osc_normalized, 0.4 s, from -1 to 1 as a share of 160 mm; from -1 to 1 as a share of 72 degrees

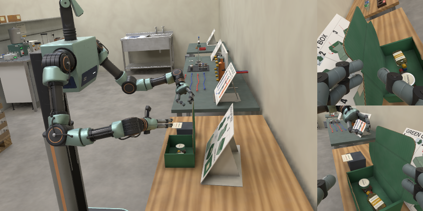R 519 -162 1062, 40 87 -27, 91 -41 6, 95, tips 0 -58 146, 12 54 147, -12 54 147. L 627 144 1054, 24 -85 -47, -89 0 -45, 20, tips 0 19 146, 12 -18 147, -12 -18 147. Base. Camera 733 -1478 1599, -16 93 -32, 99 14 -7

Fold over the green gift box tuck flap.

[0.558, 0.078, 0.004, -0.021, -0.017, 0.059, -0.08, 0.000, 0.060, -0.001, 0.000, -0.089, -0.001, 0.000, -0.089, -0.001, 0.239, -0.057, 0.052, -0.196, 0.235, 0.156, 0.68, 0.000, 0.000, 0.000, 0.000, 0.000, 0.000, 0.000, 0.000, 0.000, 0.000, 0.000, 0.000]
